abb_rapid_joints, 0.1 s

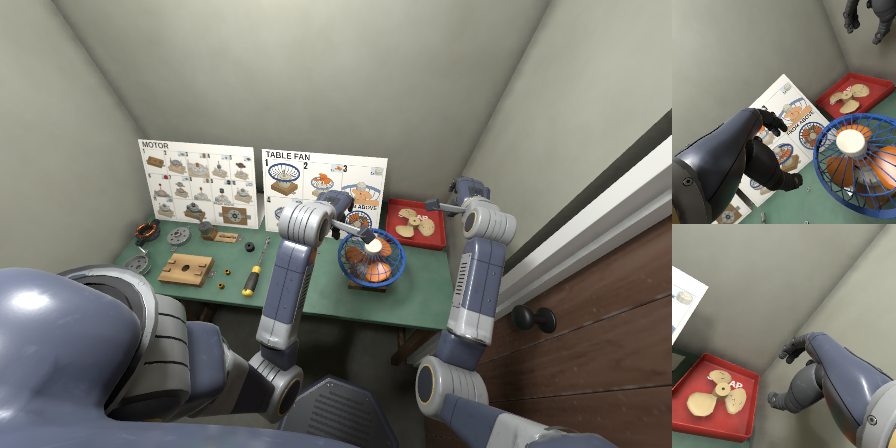R joints -22 28 22 90 -8 -51 0, 654 -152 252, 46 5 -88, 89 -5 46, 55, tips 15 12 124, 24 82 126, 7 82 125, -10 40 66, -21 39 59. L joints -49 16 39 119 -13 -79 0, 494 123 254, 26 -1 -97, -97 4 -26, 71, tips 15 -4 124, 24 -89 126, 6 -90 126, -10 -40 64, -21 -39 59. Torso joints 706. Base. Camera 106 22 741, 60 18 -78, 29 -96 0
T_ROB_R: MoveAbsJ [-22.2,28.5,22.2,89.9,-7.6,-51.5,0.2], vmax, fine, tool0;
T_ROB_R: g_MoveTo 55.2;
T_ROB_R: Set_thumb [14.6,11.8,124.5];
T_ROB_R: Set_index [23.8,82.0,125.5];
T_ROB_R: Set_middle [6.8,81.9,125.4];
T_ROB_R: Set_ring [-9.7,40.5,65.8];
T_ROB_R: Set_little [-21.4,39.1,59.4];
T_ROB_L: MoveAbsJ [-48.7,16.2,38.6,119.1,-13.1,-79.2,-0.2], vmax, fine, tool0;
T_ROB_L: g_MoveTo 70.6;
T_ROB_L: Set_thumb [14.9,-3.9,124.4];
T_ROB_L: Set_index [23.5,-89.4,125.6];
T_ROB_L: Set_middle [6.3,-89.6,125.6];
T_ROB_L: Set_ring [-10.1,-40.2,64.0];
T_ROB_L: Set_little [-21.1,-38.7,59.2];
Set_torso [705.6];
Set_base [0.0,0.0,0.0];

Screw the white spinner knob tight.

T_ROB_R: MoveAbsJ [-22.2,28.5,22.2,89.9,-7.7,-51.4,0.2], vmax, fine, tool0;
T_ROB_R: Set_thumb [13.9,11.1,124.5];
T_ROB_R: Set_index [23.6,81.9,125.5];
T_ROB_R: Set_middle [6.7,81.8,125.4];
T_ROB_R: Set_ring [-9.7,40.5,66.0];
T_ROB_R: Set_little [-21.0,39.0,59.4];
T_ROB_L: MoveAbsJ [-47.2,7.4,41.3,123.6,-9.8,-69.9,4.3], vmax, fine, tool0;
T_ROB_L: g_MoveTo 70.0;
T_ROB_L: Set_thumb [15.0,-4.6,124.4];
T_ROB_L: Set_index [23.4,-89.5,125.6];
T_ROB_L: Set_middle [6.3,-89.9,125.8];
T_ROB_L: Set_ring [-10.1,-40.3,65.7];
T_ROB_L: Set_little [-20.7,-38.8,59.4];
